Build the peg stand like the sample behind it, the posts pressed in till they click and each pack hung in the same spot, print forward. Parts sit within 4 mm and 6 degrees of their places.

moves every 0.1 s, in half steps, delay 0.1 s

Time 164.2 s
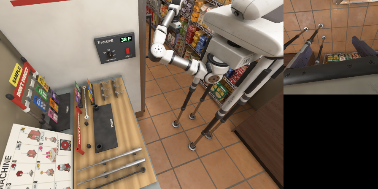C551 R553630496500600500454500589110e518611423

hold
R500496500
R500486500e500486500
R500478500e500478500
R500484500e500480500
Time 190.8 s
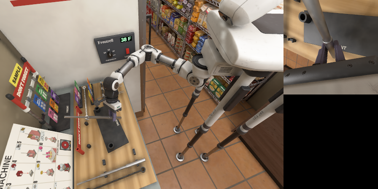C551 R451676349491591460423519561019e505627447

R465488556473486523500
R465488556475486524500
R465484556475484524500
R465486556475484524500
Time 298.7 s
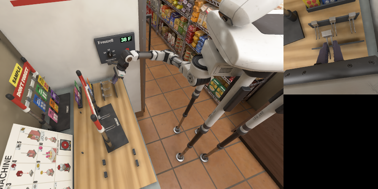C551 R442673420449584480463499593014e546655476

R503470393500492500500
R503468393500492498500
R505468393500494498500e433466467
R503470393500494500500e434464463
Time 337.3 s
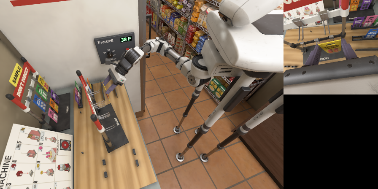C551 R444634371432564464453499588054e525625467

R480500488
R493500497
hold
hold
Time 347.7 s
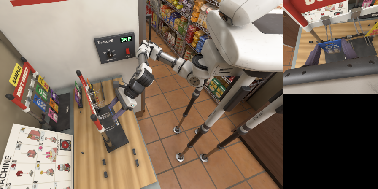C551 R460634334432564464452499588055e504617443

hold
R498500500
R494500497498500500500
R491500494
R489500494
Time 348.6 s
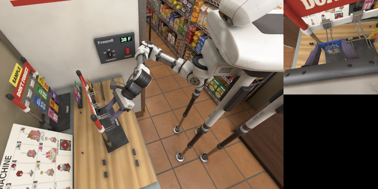C551 R457634332432564464452500588055e503618441

R491502494
R491502494
R491502494
R489502494
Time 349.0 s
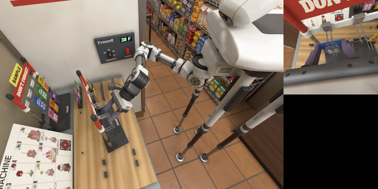C551 R455635331432564463452500588055e502618441

R491502494
R491502496
R491502496
R491502496
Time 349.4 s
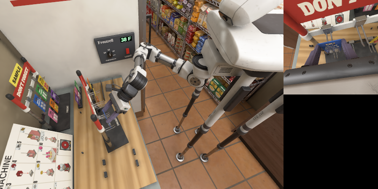C551 R453635330433564463452500588055e501619439

R493502497
hold
hold
hold
R500500500500500502510
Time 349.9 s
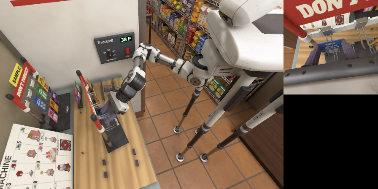C551 R452636330432564463452500588055e501619438

hold
R500500500500500500500
hold
hold
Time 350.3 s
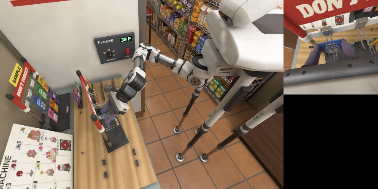C551 R452636330432564463452500588066e501619439

hold
hold
hold
hold
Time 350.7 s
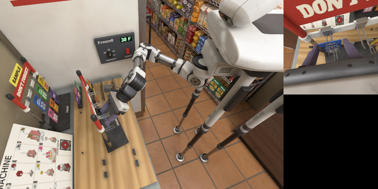C551 R452636330432564463452500588065e501619439

R520494510e510488512
R538488524500500500497
R539486538
R525494548
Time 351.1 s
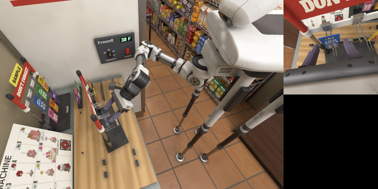C551 R458634334432563463452500588065e504618443

R494510560500502500500
R467524573500504498497e538528556
R453530585500504498500e545530560
R448532590500504500500
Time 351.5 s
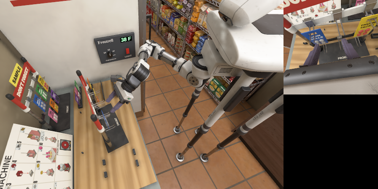C551 R453638349432564465454500589059e512623455

R443532593500506500500
R443534593500506500500
R445534593e547534542
R445534593500504500500e544530535
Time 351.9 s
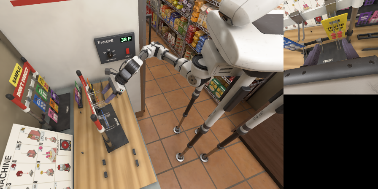C551 R441645369431564467457500590059e522632465

R445534593502506500500e537528528
R443534593500506500500e534526523
R443532593500506500500
R445532593
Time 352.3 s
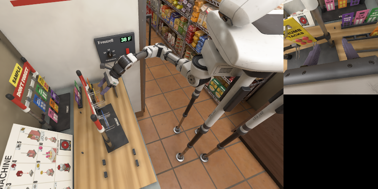C551 R430651387430564469460500592059e528637469

R445534593500504500500
R445534593500506500500e515520507
R445532593500506502500e509514504
R445532591500506502500e504514501
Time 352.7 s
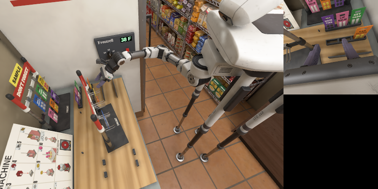C551 R417659409428564472464500593059e533643472

R445532591e500514498
R444534587502504500500
R446536569502504500500
R446538547500504500500
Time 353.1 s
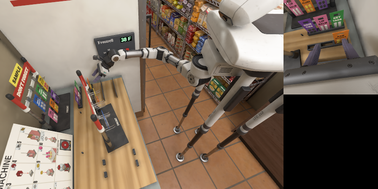C551 R405666427428564474466500594059e531647470

R451536521
R461532503
R478518496
hold
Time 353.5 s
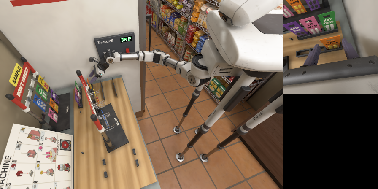C551 R397673429427564474467500594059e526649466

hold
hold
R489512496
R477522491e480500486
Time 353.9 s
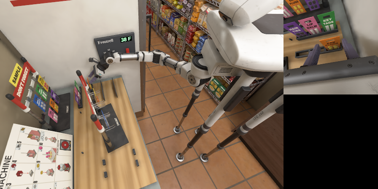C551 R396673429427564475467500594059e525650465

R476524489
R481516492
R491508496502502500500
hold
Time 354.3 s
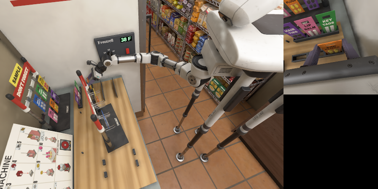C551 R392677428427564475467500594059e522650463

R500498500500500500500
R500500502500500500497
R500500500
hold
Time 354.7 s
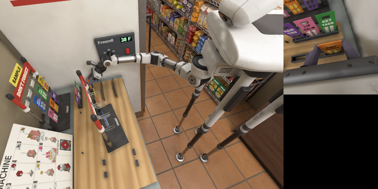C551 R392677428427564476468499595059e522650463

hold
R500500500500500500497
hold
R500500502500500500497
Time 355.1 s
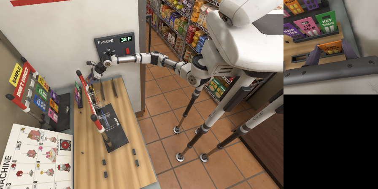C551 R392677427427564476468499595055e522650463

hold
R500500500
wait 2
R500480500
R500460500
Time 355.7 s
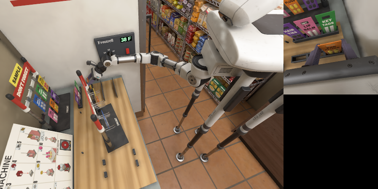C551 R392677427427564476468499595054e522650463

R505446495500500498500
R515446487500502498500
R534458472505506497500e515466517
R553474457507508495500e519468520
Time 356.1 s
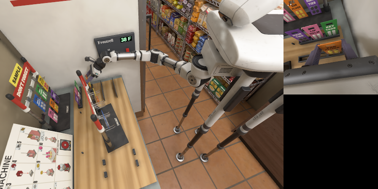C551 R394666426427565477469499595054e523643465

R568486444507508495500e522474521
R576492435507508495500
R579496430507506495500
R578498426505504495500
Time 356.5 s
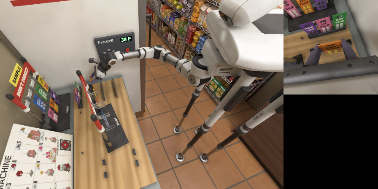C551 R407663415428568485474495596054e526640468

R576500425e504488503
R574502423501498496500e502488502
R573504420500494498500e496496497
R571506416500492500500e493506495
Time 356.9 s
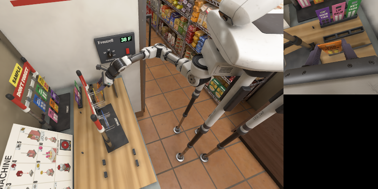C551 R426663397430570487475493597054e528638469

R570508414498490502500e493510495
R570510414496488501500e489512492
R568510413493484503500e489514492
R566514413493482503500
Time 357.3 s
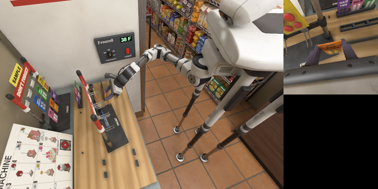C551 R441665379430568480468494595054e526640467

R564512413491482502500
R557512415491482502500
R535512425493484503500e476518477
R510510439495490503500e471508472
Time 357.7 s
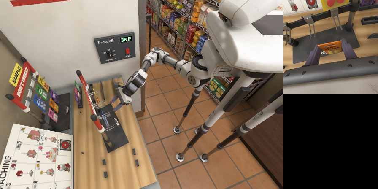C551 R454667360432565467456499590054e521645463

R485506454498494502500
R472504468
R478502486
R493500497
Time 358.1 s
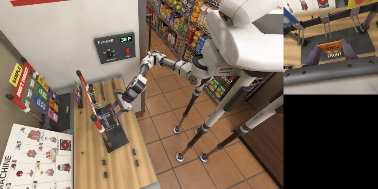C551 R451668352432564464452500588054e516646459

hold
hold
hold
R496500497
R493498495
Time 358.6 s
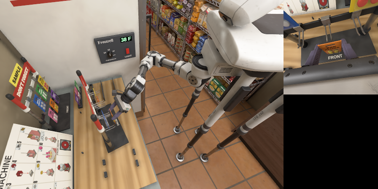C551 R450668351432564464452500588054e516646458

R489498494
R489500496
R489502496
R491502494
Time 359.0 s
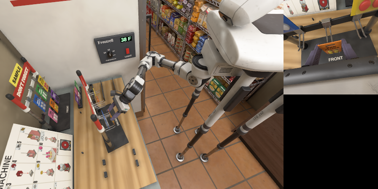C551 R448668350432564464452500588054e514646457

R491502494
R491502494
R489502494
R489502494
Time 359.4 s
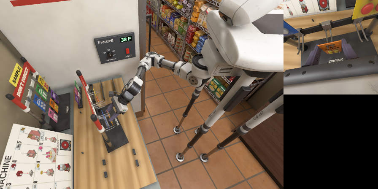C551 R446669349432564464452500588054e513646455

R491502494
R491502494
R491502494
R491502494
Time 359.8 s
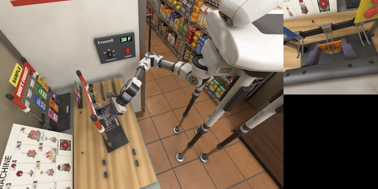C551 R444669348432564464453500588054e512646454

R491502494
R491502496
R493502497
hold
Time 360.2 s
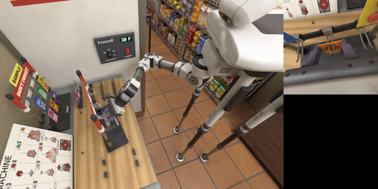C551 R442670347432564464452500588054e510646452

R500500500
hold
R500500500500500500511
R500500500e500492502
hold
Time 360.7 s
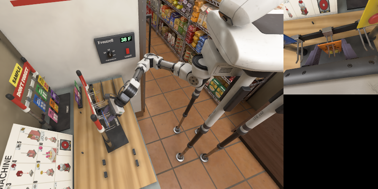C551 R441670346432564464452500588054e510647452

hold
hold
hold
R520494510
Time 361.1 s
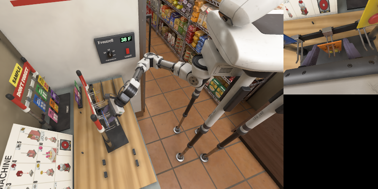C551 R441670346432564464452500588065e510646452

R538488524502500500497
R541488539501502504500
R529494549503504507500
R505508566506508511500e546504544
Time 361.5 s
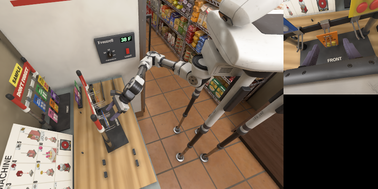C551 R448668352431563465453498588065e515646457

R480518582507512518500e553512543
R460522590506514520497e554520539
R447522592506514520500
R434516589507514516500
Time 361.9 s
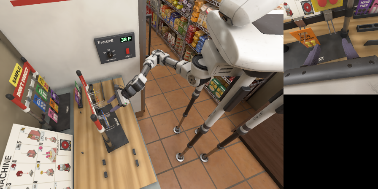C551 R443671370421555474462489592059e525648466

R425510581504512509500e520504512
R415502569502510502500e501488504
R407496557498506498500e483480493
R402488540496502491500e468466486
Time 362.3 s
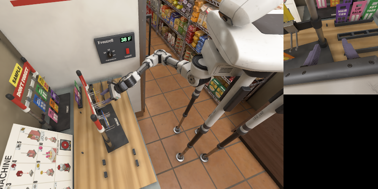C551 R426673386416551482470485594059e530650469

R401482527492500486500e454454475
R401476515491500484500e446450465
R403474507489498482500e440454454
R409484498491498484500e441466448
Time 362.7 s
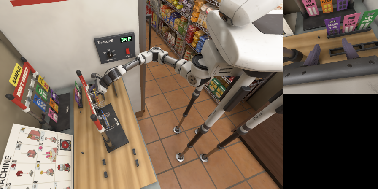C551 R405669392422559479469493595059e521641464

R420500492494498489500e447482447
R439518488497498493500
R458522488
R479518492
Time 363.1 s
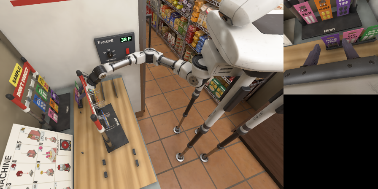C551 R389670390427564475467499594059e510637453

hold
hold
hold
hold
R487512495498500500500
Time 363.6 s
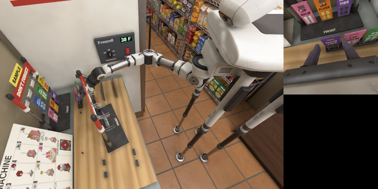C551 R388672390427564475467499594059e508638451

R475522491
R476522489
R483516495
R491508496
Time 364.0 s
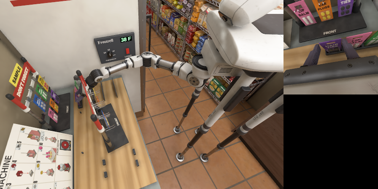C551 R383676388427564475467500594059e505641446

hold
R500500500
R500500500500502500497
hold
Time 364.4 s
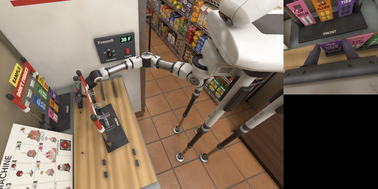C551 R382676388427564475467500594059e505641446

hold
hold
R500500500500500500497
hold
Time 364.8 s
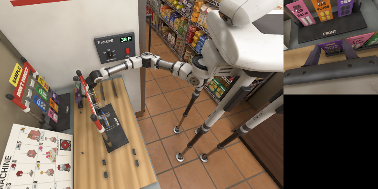C551 R382676388427564475468500595055e505641446

R500500500500500500497
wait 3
R500480500
R502460500e498476502
R508448500e501468506
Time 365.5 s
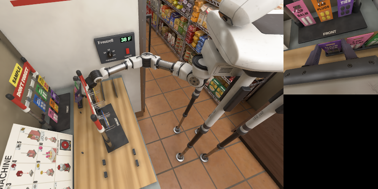C551 R382674388427564475468500595054e505639446

R518448503e506470513
R539462508e524482533
R563478512502498502500e537488550
R583492512
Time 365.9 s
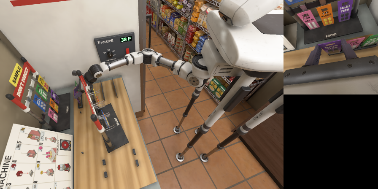C551 R387665389427564476468500595054e507635449

R598502509500498502500
R604502502500496502500e562504559
R605504494500494500500e561504553
R605506484500494500500e555504543
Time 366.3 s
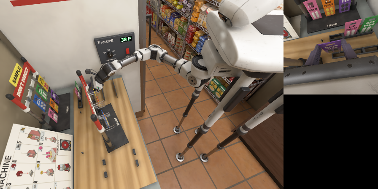C551 R407664390426562475466498594054e519635463

R605510476500492498500e550508536
R601506465500490498500e540506526
R598506456500488498500e533504521
R589508450498488498500e522506512
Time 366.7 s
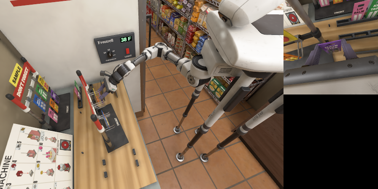C551 R429665386428563471461498592054e530637471

R575510448499488496500e507506503
R547508448500490498500e493502497
R517506452500492498500
R489504461
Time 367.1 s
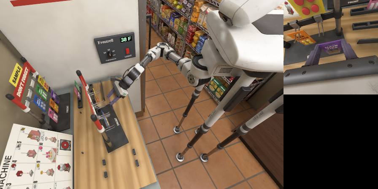C551 R445667375431563465454499589054e532638472

R475506473
R480502486
hold
R498498502
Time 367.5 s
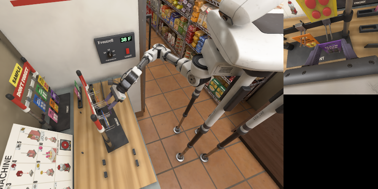C551 R441668369432564464452499588054e526638468

hold
R498500500
R496500497
R493500495
